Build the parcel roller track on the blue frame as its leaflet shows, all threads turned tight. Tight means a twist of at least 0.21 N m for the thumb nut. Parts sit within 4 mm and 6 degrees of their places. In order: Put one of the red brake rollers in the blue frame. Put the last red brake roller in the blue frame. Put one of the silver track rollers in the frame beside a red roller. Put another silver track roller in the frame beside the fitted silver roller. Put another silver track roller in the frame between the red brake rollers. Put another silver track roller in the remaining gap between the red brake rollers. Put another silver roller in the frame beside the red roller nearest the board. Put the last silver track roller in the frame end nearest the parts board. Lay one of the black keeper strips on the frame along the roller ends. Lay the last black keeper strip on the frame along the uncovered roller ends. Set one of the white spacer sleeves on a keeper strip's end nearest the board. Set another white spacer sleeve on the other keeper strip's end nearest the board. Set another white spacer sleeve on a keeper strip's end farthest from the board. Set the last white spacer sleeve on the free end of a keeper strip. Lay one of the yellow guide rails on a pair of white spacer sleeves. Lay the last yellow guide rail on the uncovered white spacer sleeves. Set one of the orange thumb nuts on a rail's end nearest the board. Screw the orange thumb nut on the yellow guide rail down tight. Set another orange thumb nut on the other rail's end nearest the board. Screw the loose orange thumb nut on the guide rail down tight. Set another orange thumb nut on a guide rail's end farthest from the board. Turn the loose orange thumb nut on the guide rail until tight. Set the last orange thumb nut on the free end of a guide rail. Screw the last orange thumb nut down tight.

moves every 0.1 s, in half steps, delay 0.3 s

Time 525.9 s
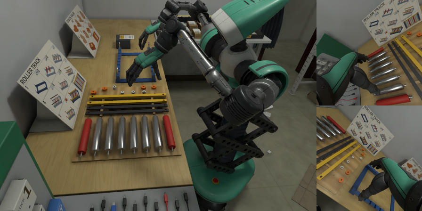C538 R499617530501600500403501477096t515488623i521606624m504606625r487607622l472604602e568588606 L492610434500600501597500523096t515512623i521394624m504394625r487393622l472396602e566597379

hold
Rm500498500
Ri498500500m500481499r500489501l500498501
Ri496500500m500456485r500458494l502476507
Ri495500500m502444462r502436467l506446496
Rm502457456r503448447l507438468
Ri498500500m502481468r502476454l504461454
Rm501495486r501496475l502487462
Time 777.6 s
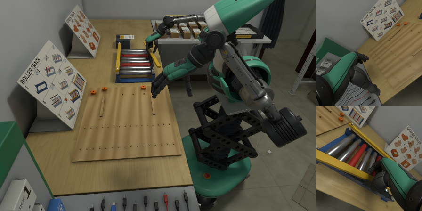C538 R497652588500600500400500490006t514532624i518561625m507545563r490543556l478542551e600602622 L516603403500600500600500493096t515512623i521394624m504394625r487393622l472396602e597608368

R500496497500498500500
R500496497500496500500
R501486499
R500478500
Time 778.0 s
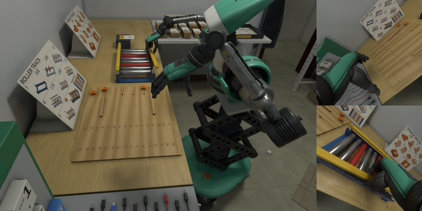C538 R497652588500600500401500490007t516532624i518561625m507545563r490543556l478542551e600602622 L516603403500600500600500493096t515512623i521394624m504394625r487393622l472396602e597608368

R500472500
R501472499
R500476500
R500478500
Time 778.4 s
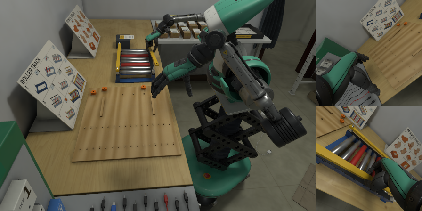C538 R497650588500600500401500488007t516532624i518561625m507545563r490543556l478542551e600602622 L516603403500600500600500493096t515512623i521394624m504394625r487393622l472396602e597608368

hold
hold
Rt504520493
hold
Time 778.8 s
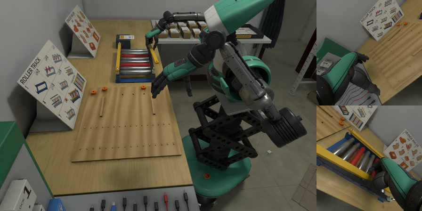C538 R497645588500600500401500488007t516532624i518561625m507545563r490543556l478542551e600602622 L516603403500600500600500493096t515512623i521394624m504394625r487393622l472396602e597608368

hold
hold
hold
R500504500503500500500
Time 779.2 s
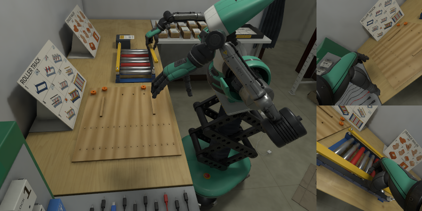C538 R497645588500600500401500488007t517532624i518561625m507545563r490543556l478542551e600602622 L516603403500600500600500493096t515512623i521394624m504394625r487393622l472396602e597608368

R500512503504500501500
R500516503504500501500
R501512501504500501500
hold
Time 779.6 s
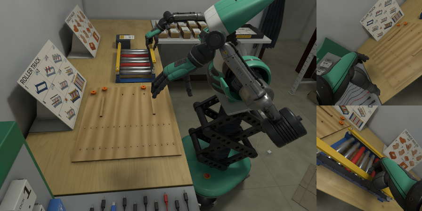C538 R497646588500600502401500488007t518532624i518561625m507545563r490543556l478542551e600602622 L516603403500600500600500493096t515512623i521394624m504394625r487393622l472396602e597608368

R500500500
hold
hold
hold
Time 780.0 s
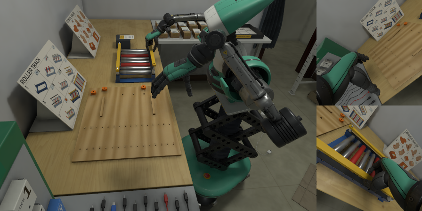C538 R497648589499600504401499488007t518532624i518561625m507545563r490543556l478542551e600602622 L516603403500600500600500493096t515512623i521394624m504394625r487393622l472396602e597608368

R501494501497500500500
R500492503494500500500
R500494503493500499500
R500498503
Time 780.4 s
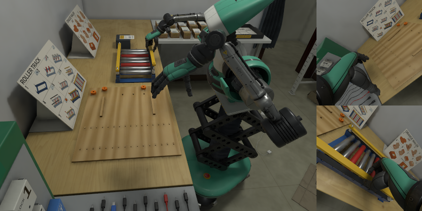C538 R497648589499600503401499488007t518532624i518561625m507545563r490543556l478542551e600602622 L516603403500600500600500493096t515512623i521394624m504394625r487393622l472396602e597608368

R500504500497500500500
R501508499
R501508499e499506501
R500508500
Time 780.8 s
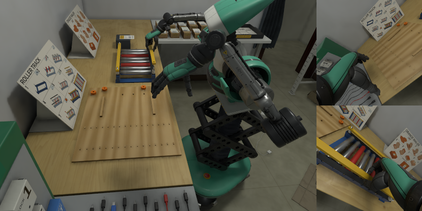C538 R497648589500600500401499488007t518532624i518561625m507545563r490543556l478542551e600602622 L516603403500600500600500493096t515512623i521394624m504394625r487393622l472396602e597608368

hold
hold
hold
hold
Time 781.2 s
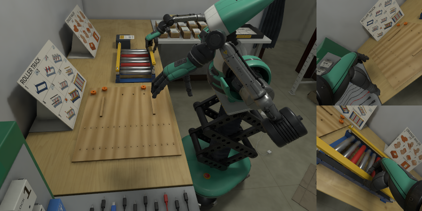C538 R497650589499600499401499488007t518532624i518561625m507545563r490543556l478542551e601603622 L516603403500600500600500493096t515512623i521394624m504394625r487393622l472396602e597608368

hold
R501500499503500500500
R503504497
R500506497503500500500
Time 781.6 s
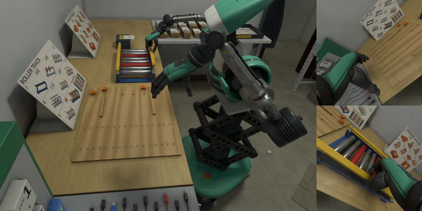C538 R497650589499600499401499488007t518532624i518561625m507545563r490543556l478542551e601603622 L516603403500600500600500493096t515512623i521394624m504394625r487393622l472396602e597608368

R500504500504500501500
R501502499
R503500500503500500500
R503500500
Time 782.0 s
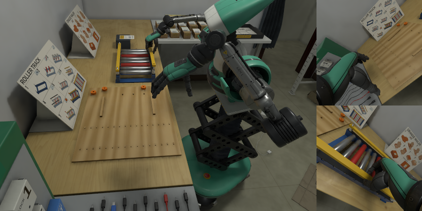C538 R497652589499600501401499488007t518532624i518561625m507545563r490543556l478542551e600603622 L516603403500600500600500493096t515512623i521394624m504394625r487393622l472396602e597608368

R501500499
R500500500
hold
hold
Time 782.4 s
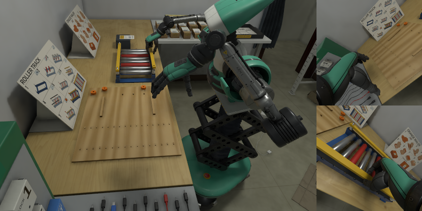C538 R497652589499600503401499488007t518532624i518561625m507545563r490543556l478542551e600602622 L516603403500600500600500493096t515512623i521394624m504394625r487393622l472396602e597608368

hold
hold
R500500497503500500500
R500502497504500501500
R499504499
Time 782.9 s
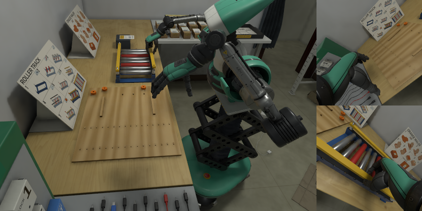C538 R497652589499600503401500488007t518532624i518561625m507545563r490543556l478542551e600602622 L516603403500600500600500493096t515512623i521394624m504394625r487393622l472396602e597608368

R497504500
R500502497
R503500497
R504500498
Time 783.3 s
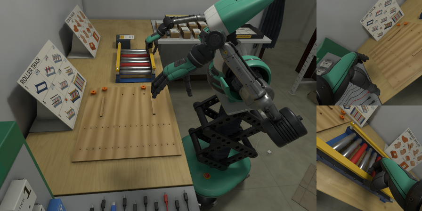C538 R497653589499600505401499488007t518532624i518561625m507545563r490543556l478542551e600602622 L516603403500600500600500493096t515512623i521394624m504394625r487393622l472396602e597608368

R504498501501500499500
R501498501
R499500501t501520493
R499508501
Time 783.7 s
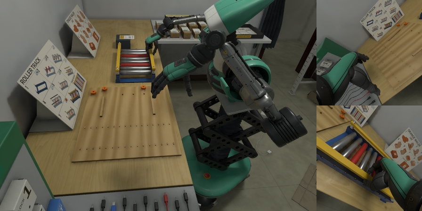C538 R497654588499600505401499488007t518532624i518561625m507545563r490543556l478542551e600602622 L516603403500600500600500493096t515512623i521394624m504394625r487393622l472396602e597608368

R500514500
R501510499
hold
hold
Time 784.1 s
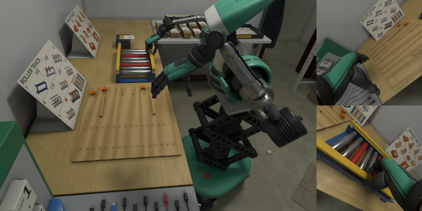C538 R497655589499600506401500488007t518532624i518561625m507545563r490543556l478542551e599602622 L516603403500600500600500493096t515512623i521394624m504394625r487393622l472396602e597608368

Rt501519494i500486495
Rt501514497i500491498m499498504
R500498500t499496502i500509503m499497523r500499501
Rt499476503i502524503m498520552r500498504l501498502
R500500500t498460499i505535500m499554557r500498507l501499503
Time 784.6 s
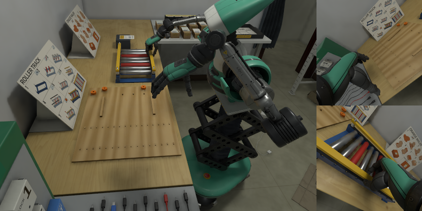C538 R497656589499600506401500488007t517532624i517561625m507545563r490543556l478542551e599602622 L516603403500600500600500493096t515512623i521394624m504394625r487393622l472396602e597608368

Rt499463497i505534496m500556538r500498508l501497505
Rt499476496i506522495m502539512l500498506
Rt500489497i503511497m501519500r500499503
Ri502503500m501511500r500500502l500500503
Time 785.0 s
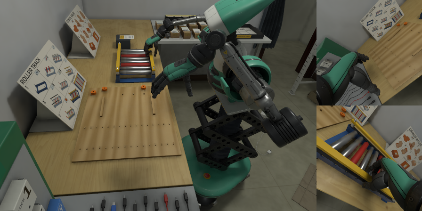C538 R497656589499600506401500488044t516513627i518584629m505560613r490541559l479541553e599602622 L516603403500600500600500493096t515512623i521394624m504394625r487393622l472396602e597608368

hold
Rt500499500i500499500
Ri500501500
R500498500t500508502i500499500m500498500
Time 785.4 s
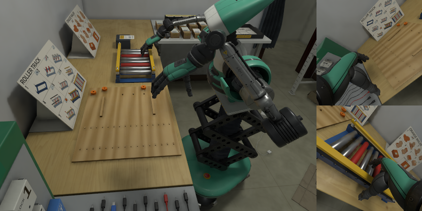C538 R497656589499600506401500488096t515489623i524606624m506603625r490540565l478539559e599602622 L516603403500600500600500493096t515512623i521394624m504394625r487393622l472396602e597608368

R500484500t500515502i500494500m500493500
R500466500t500512501i500488500m500489500
R501448496500498500500t500511500i500488500m500489500
R498438487500496500500t500510500i500489500m500488500
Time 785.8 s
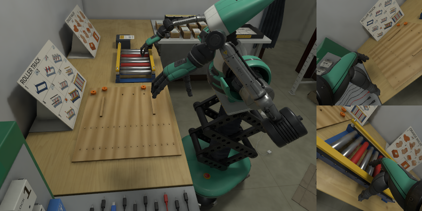C538 R497656589499600506401500488096t515489623i524604625m506606625r490540566l479539559e599602622 L516603403500600500600500493096t515512623i521394624m504394625r487393622l472396602e597608368

R492456459497484500500t500511500i500488500m500488500
R487482430497472500500t500512500i500488500m500488500
R486498413499466499500t500510500i500489500m500488500
R487500406499464499500t500508500i500495500m500489500
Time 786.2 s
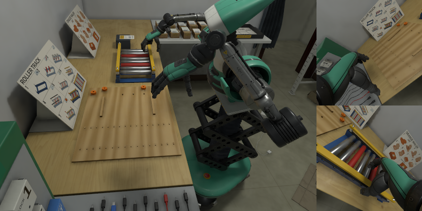C538 R497646587499600506401500487071t515505625i523589625m506593625r490540566l479539559e599602623 L516603403500600500600500493096t515512623i521394624m504394625r487393622l472396602e597608368

R492500401497464500500t500502500i500495500m500495500
R496500397496464499500t500502500m500496500
R503500395496464499500t500501499m500498499
R507500394496464499500t500509498i500495499m500495498r500500498l500500499
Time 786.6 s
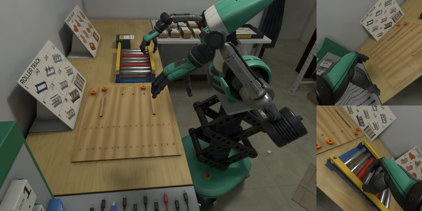C538 R494644570499600504407500464044t515517625i523576626m506578626r490540566l479539559e587606624 L516603403500600500600500493096t515512623i521394624m504394625r487393622l472396602e597608368

R513500394499464499500t500501500i500499500m500499500r499500500l500500501
R520500395499464499500i500501500r500500501
R525502397497466500500r500500501e424524470
R530504402496466499500e430518467
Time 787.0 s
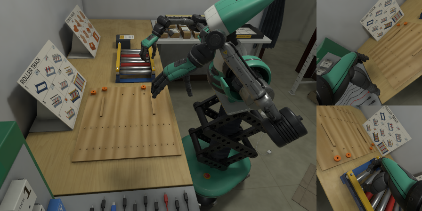C538 R494644547499600502420500440037t515521624i523572625m506573625r490540566l479539559e570613623 L516603403500600500600500493096t515512623i521394624m504394625r487393622l472396602e597608368

R529524417497472497500
R522548439499480499500
R515558464499488499500
R507556484499494501500
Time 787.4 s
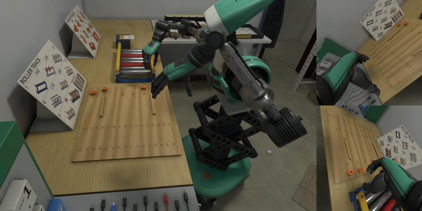C538 R499645525499600501439500421038t515520625i523573625m506573625r490540566l478539560e552619616 L516603403500600500600500493096t515512623i521394624m504394625r487393622l472396602e597608368

R503544494499498501500
R501532499
R501516501
R501504501500500500500
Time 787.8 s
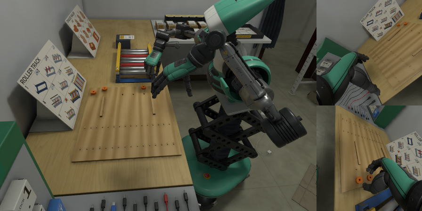C538 R502656516500600500447500415038t515520625i524573625m506573625r490540566l478539560e548624613 L516603403500600500600500493096t515512623i521394624m504394625r487393622l472396602e597608368

hold
hold
hold
hold
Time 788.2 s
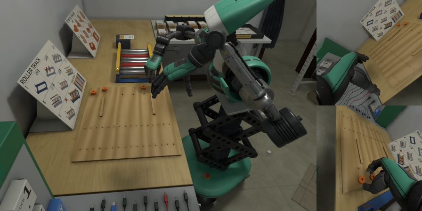C538 R503660516500600500448500415038t515520625i524573625m506573625r490540566l478539560e549626613 L516603403500600500600500493096t515512623i521394624m504394625r487393622l472396602e597608368

R500500500
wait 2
R500514500
R500530500
R500540500
R500542500
R500534500
R500526500
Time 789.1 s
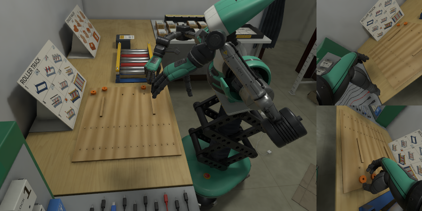C538 R503663516500600500448500415038t515520625i524573625m506573625r490540566l478539560e549627614 L516603403500600500600500493096t515512623i521394624m504394625r487393622l472396602e597608368

R501514501
hold
hold
hold
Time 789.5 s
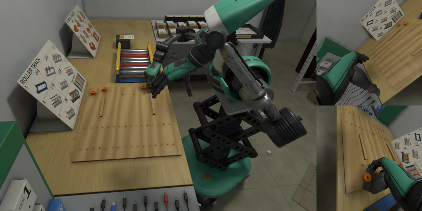C538 R503671516500600500448500415038t515520625i524573625m506573625r490540566l478539560e550629614 L516603403500600500600500493096t515512623i521394624m504394625r487393622l472396602e597608368

Rt500506500i500495500m500495500
hold
Rt500506500i500495500m500495500
Rt500505500i500495500m500495500
Rt500505500i500495500m500495500
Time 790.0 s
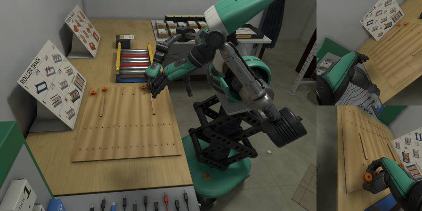C538 R503672516500600500448500415034t515523625i524571625m506571625r490540566l478539560e550629614 L516603403500600500600500493096t515512623i521394624m504394625r487393622l472396602e597608368

Rt500502500i500495500m500495500
Rt500504499i500499499m500499499l501500499
Rt501510497i499497499m500497498r500500498l501500498
Rt501516495i499495498m500495497r500500497l501500497
Ri499493498r500500497
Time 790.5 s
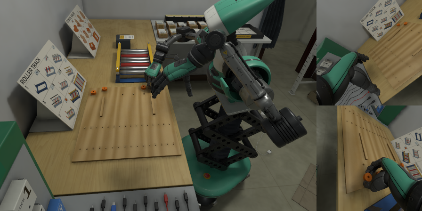C538 R503671516500600500448500415024t515527625i524566626m506566626r490540566l478539560e550629614 L516603403500600500600500493096t515512623i521394624m504394625r487393622l472396602e597608368

R500490500i499492498m499493498r500500497l501500497
R500474500r500500497
R501456499r500500497l501500498
R501440499r500500497l500500498
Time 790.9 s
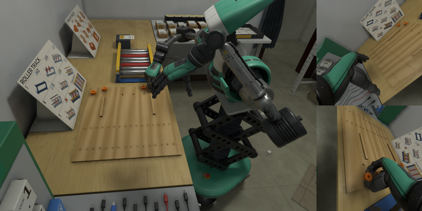C538 R503672516500600500448500415022t515529624i524566625m507566625r490540564l479539557e550629614 L516603403500600500600500493096t515512623i521394624m504394625r487393622l472396602e597608368

R500424503500498500500e490474499
R499414510500496500500r500501497l500500498
R498412526500492500500
R497418547501486499500
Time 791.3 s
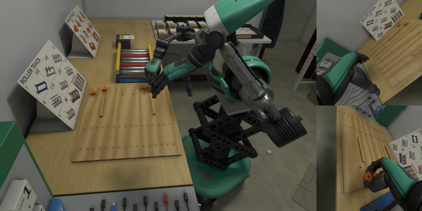C538 R503663516500600500448500415022t515529624i523566625m506565625r490540561l479539555e549627613 L516603403500600500600500493096t515512623i521394624m504394625r487393622l472396602e597608368

R496440568500480500500r499501498l500501499
R495470578500478500500
R495494575500478500500
R496504565501482499500r500501499l500501499
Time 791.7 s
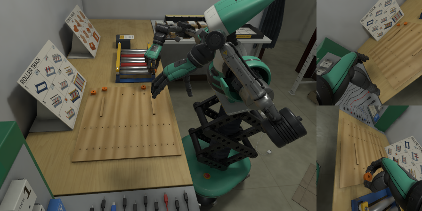C538 R502645521500600500453500412022t515529624i523566625m506565625r490541558l479539553e550621615 L516603403500600500600500493096t515512623i521394624m504394625r487393622l472396602e597608368

R499508548501486499500
R498512531500490500500
R499512516
hold
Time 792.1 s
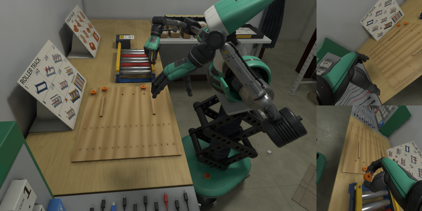C538 R502641537500600500467500405022t515529624i523566625m506565625r490542557l478540552e561617620 L516603403500600500600500493096t515512623i521394624m504394625r487393622l472396602e597608368

R500500500501500499500
R500500500
hold
hold
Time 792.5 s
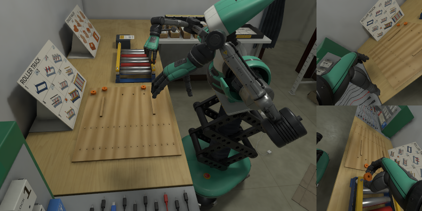C538 R501643541500600500472499404022t515529624i523566625m506565625r490542556l478541551e564616621 L516603403500600500600500493096t515512623i521394624m504394625r487393622l472396602e597608368

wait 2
R503510503
R504522504
R504522504
R503518503
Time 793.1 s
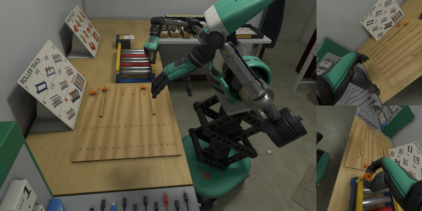C538 R501644541500600500472500404022t515529624i523566625m506565625r490542556l478541551e564616621 L516603403500600500600500493096t515512623i521394624m504394625r487393622l472396602e597608368

R501512501
R500510500
R500510500
R500510500
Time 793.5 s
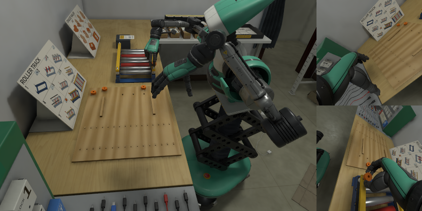C538 R502648542500600500472500404022t515529624i523566625m506565625r490542556l478541551e566616622 L516603403500600500600500493096t515512623i521394624m504394625r487393622l472396602e597608368

R501508501
R501508501
hold
hold
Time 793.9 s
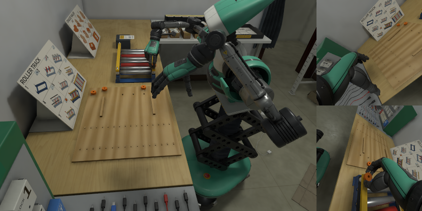C538 R502650542500600500472500404022t515529624i523566625m506565625r490542556l478541551e566616622 L516603403500600500600500493096t515512623i521394624m504394625r487393622l472396602e597608368

Rt500510498i499494498m501495498r500501500l500501500
Rt500503499i500498499m500498499l500501500
Rt500499500i500501500m500501500r500499500l500499500
Rt500499500i500501500m499501500r500499500l500499500
Rt500498500i500502500m500502500
R500500500t500498500i500502500m500502500
Rt500498500i500502500m500502500
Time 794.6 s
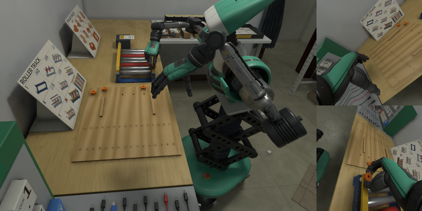C538 R502651542500600500472500404024t515528624i524567625m506567625r490542556l478541551e567616622 L516603403500600500600500493096t515512623i521394624m504394625r487393622l472396602e597608368

hold
Rt500499500m500501500r500500503l500500502
Rt500499500r500499503l501499503
Rm501501500r500499507l501498504
Rt500499500l501499505
hold
Rr500500502l500500503
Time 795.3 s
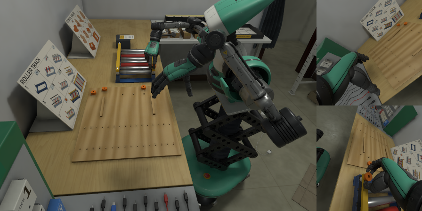C538 R502651542500600500472500404030t515525624i524570625m506569625r490541558l478540553e567616622 L516603403500600500600500493096t515512623i521394624m504394625r487393622l472396602e597608368

Rr500500502
R497498497r500500502l500500502
R480498489
R468496484
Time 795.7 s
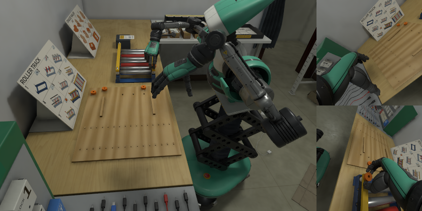C538 R502651542500600500472500404031t515524624i524570625m506570625r490540564l478539558e567616622 L516603403500600500600500493096t515512623i521394624m504394625r487393622l472396602e597608368

R491498489
R522498494l501500500
R536498488t501505500
R533498474t503505500
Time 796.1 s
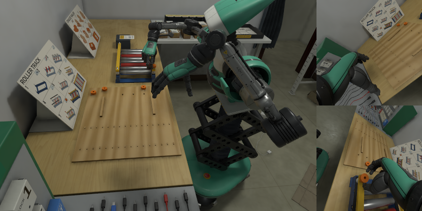C538 R498651540501600500472500404035t515520625i524570625m506570625r490540566l478539560e562618620 L516603403500600500600500493096t515512623i521394624m504394625r487393622l472396602e597608368

R517500461t504507500
R497500456t504510499
R476500464t501512498e456514483
R460500479t499510498
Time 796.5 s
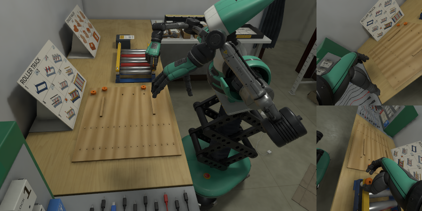C538 R504651537500600500472500404038t514517625i524570625m506570625r490540566l479539559e564617621 L516603403500600500600500493096t515512623i521394624m504394625r487393622l472396602e597608368

R458500507t497505499
R471500531t498498500
R491500541t498495501
R511500541t498492501
